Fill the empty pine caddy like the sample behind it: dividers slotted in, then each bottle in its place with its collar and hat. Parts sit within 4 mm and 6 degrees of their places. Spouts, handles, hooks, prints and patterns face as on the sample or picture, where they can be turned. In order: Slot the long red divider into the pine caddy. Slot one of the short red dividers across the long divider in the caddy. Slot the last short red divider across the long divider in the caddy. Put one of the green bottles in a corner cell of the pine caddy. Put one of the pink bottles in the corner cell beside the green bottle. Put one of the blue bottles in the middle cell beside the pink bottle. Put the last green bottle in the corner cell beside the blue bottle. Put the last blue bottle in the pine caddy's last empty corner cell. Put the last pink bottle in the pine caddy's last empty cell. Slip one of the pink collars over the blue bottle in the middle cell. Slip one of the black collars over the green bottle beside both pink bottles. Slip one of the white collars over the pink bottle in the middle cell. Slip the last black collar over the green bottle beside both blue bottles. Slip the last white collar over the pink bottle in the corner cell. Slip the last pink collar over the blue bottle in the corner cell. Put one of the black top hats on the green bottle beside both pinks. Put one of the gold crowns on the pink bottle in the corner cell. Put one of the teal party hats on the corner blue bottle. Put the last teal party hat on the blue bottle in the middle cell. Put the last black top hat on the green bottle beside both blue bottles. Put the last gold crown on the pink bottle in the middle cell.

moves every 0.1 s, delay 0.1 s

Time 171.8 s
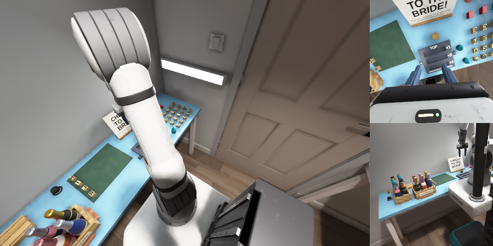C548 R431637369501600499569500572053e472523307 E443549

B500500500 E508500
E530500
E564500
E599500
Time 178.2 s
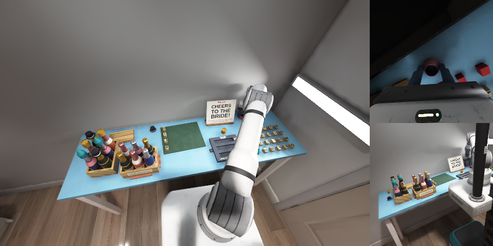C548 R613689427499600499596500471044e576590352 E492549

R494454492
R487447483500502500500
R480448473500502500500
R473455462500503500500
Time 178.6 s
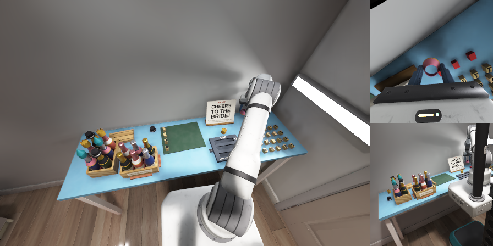C548 R608670421500600500595500469044e572570345 E492549

R468465456499503500500
R464476451499503500500
R461482450499503500500
R458486450500503500500
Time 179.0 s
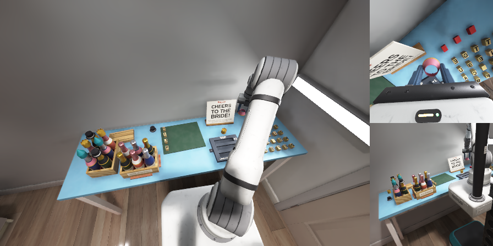C548 R594658403500600500594500465044e563548332 E492549

R456486452500503500500
R454487454499503501500
R452487456499504501500
R449488459499504501500
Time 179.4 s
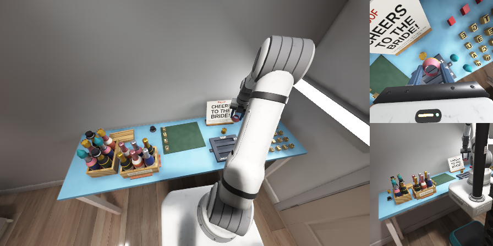C548 R576653384500600500592500461044e552533318 E492549

R447488462499504500500
R445488465499503500500
R443489468500504500500
R441489471500504501500
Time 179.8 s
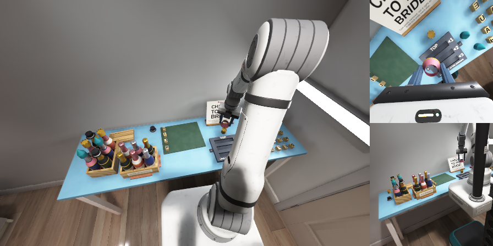C548 R554648370501600500590499456044e541524305 E492549

R440489473500504501500
R440490475499503501500
R439490475499504501500
R439491475499504501500
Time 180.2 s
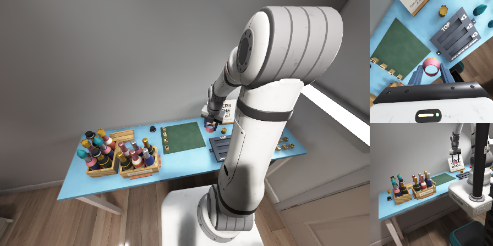C548 R531644359500600499587499451044e533520293 E492549

R439491476500504501500
R438491476500503500500
R438491476500503500500
R438492475499503501500
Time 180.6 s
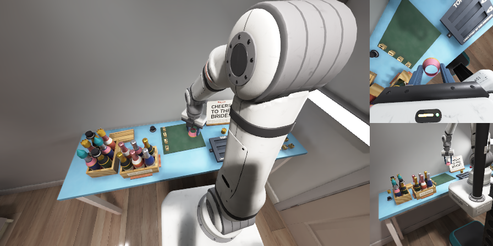C548 R507641349501600500585499447044e527518285 E492549

R438492475499503501500
R437492476500503501500
R437493476500503501500
R437493475500503501500
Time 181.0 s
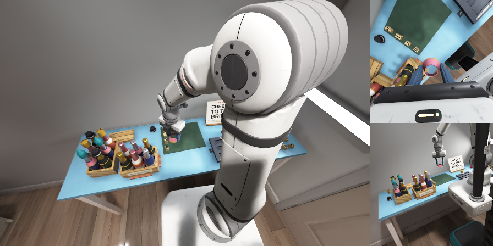C548 R482638339501600500582499443044e522518281 E492549

R438494476499503501500
R442496478
R449499481499502501500
R462504486
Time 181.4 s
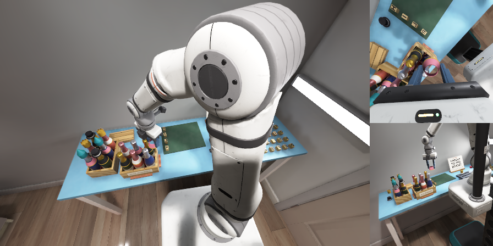C548 R460636330501600499580499441044e514519282 E492549

R476508491
R489507496
R496503499
hold
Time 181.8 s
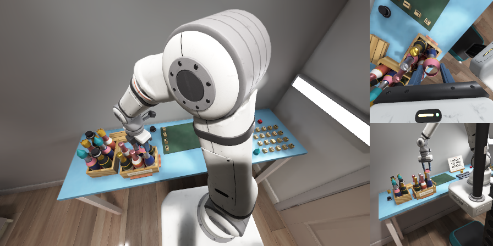C548 R454638327501600499580499440044e510520283 E492549

hold
R500504500
R500508500
R500511500
R499511501
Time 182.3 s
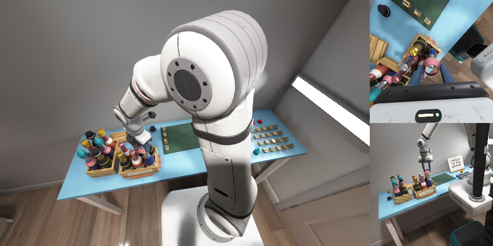C548 R454640327501600499580499440044e509521284 E492549

R500511500
R500511500
R500511500
R500511500
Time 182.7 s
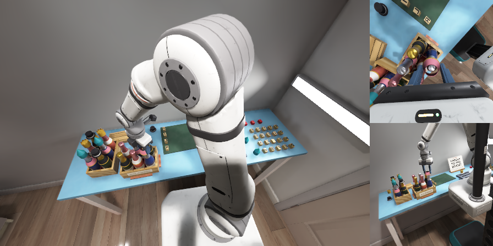C548 R454645328500600499580499440044e506522286 E492549

R500512500
R500513500
R500517500
R500522500
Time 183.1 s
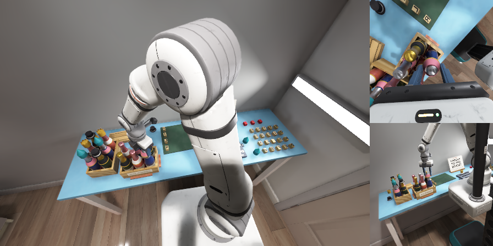C548 R454650328500600499580499440044e503524289 E492549

R500526500
R500526500
R500521500
R500515500
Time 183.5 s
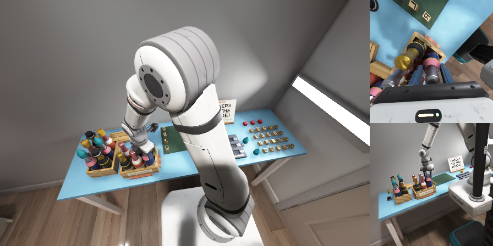C548 R454660328501600499580499440044e497527294 E492549

hold
R500502500
hold
hold
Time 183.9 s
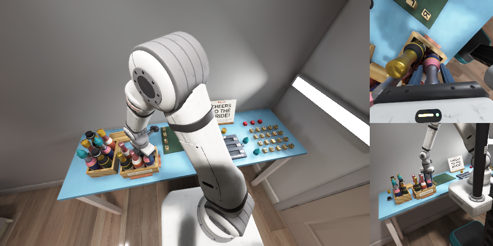C548 R454663328501600499580499440045e496528295 E492549

R500500500
R500500500500500500509
hold
hold
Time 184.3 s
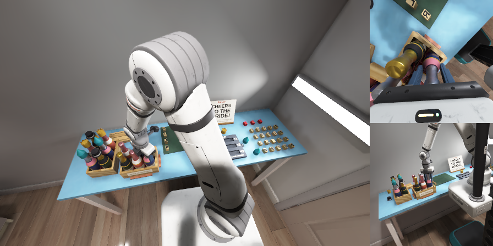C548 R454663328501600499580499440045e496528295 E492549

hold
hold
hold
R500490500
R500478501
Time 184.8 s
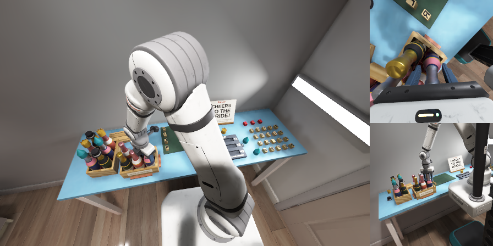C548 R454662327501600499580499440054e496528294 E492549

R501461503501499500500
R501451507500498500500
R501445516500496500500
R501448526500495500489
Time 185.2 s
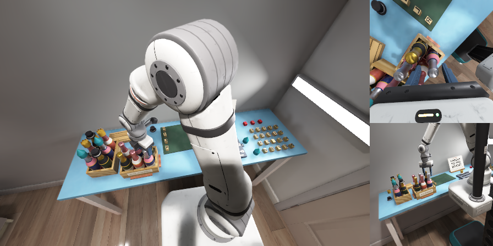C548 R454644331500600499582499442054e506522287 E492549

R502465539500494499500
R502485549500494499500
R501509557500493500500
R500525559500492500500
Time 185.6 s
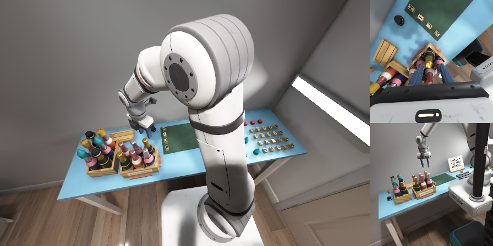C548 R455636349500600499586499450043e507524293 E492549

R498536558500492500500
R494541558500492500500
R491543556501492500500
R488544554501493500500
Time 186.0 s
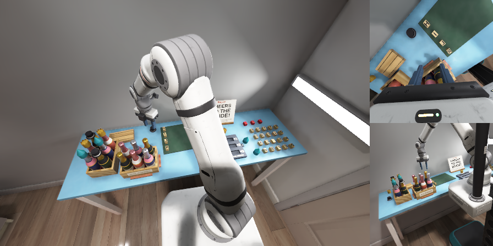C548 R453651372501600498592499460043e497536313 E492549

R484545551501493500500
R481547548501494500500
R482548540501494500500
R485547530501495501500
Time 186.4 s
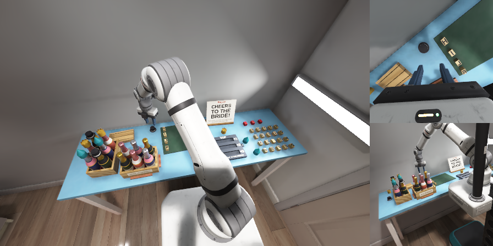C548 R447669391501600499595499468043e488554329 E492549

R490538516
R495528506
R498515501500499500500
hold
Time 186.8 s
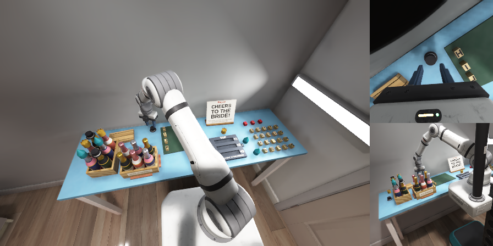C548 R444681395500600499596499471043e485564335 E492549

hold
hold
hold
hold
R501504503
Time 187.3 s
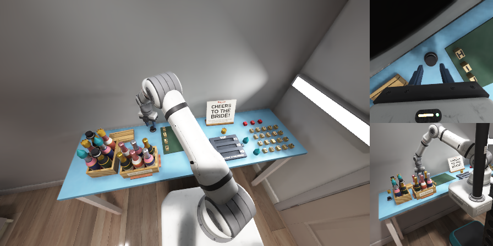C548 R444681395501600499596499471043e485564335 E492549

R501510505
R501517505
R501520503
R501518501501500500500
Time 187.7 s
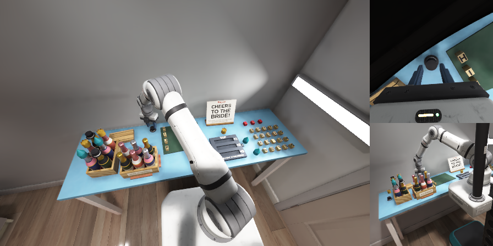C548 R444687397501600498596499471043e484569338 E492549

R500513501
R500507500
R500502500
hold
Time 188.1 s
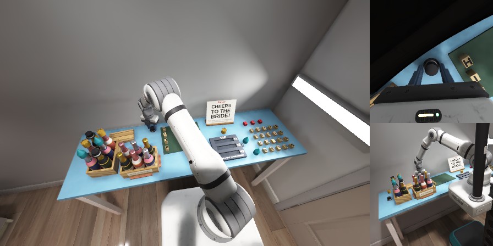C548 R444690397501600499596499471043e483571339 E492549

hold
hold
R500499500500500500497
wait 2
R500500500500500500497
hold
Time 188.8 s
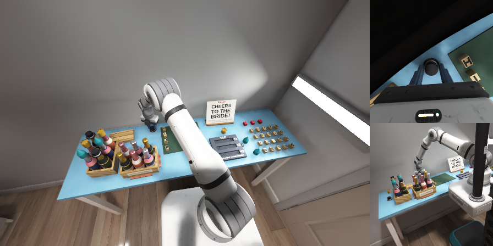C548 R444690397501600499596499471037e483571339 E492549

R500500500500500500497
hold
R500500500500500500497
hold
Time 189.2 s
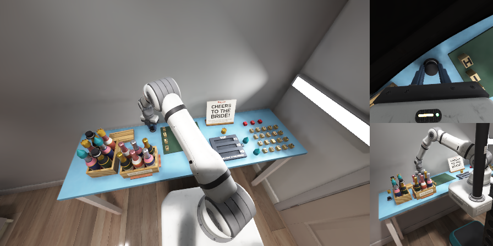C548 R444690397501600499596499471033e483571339 E492549

hold
R500500500500500500496
R500500500500500500509
hold
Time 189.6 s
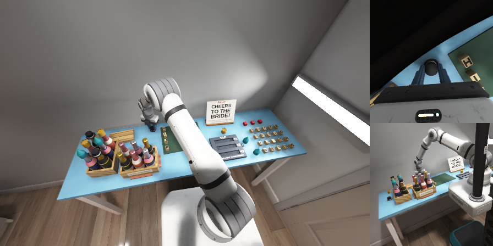C548 R444690397501600499596499471033e483571339 E492549

hold
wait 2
R500492499500500500509
R499482498500500500509
R496467494500500500509
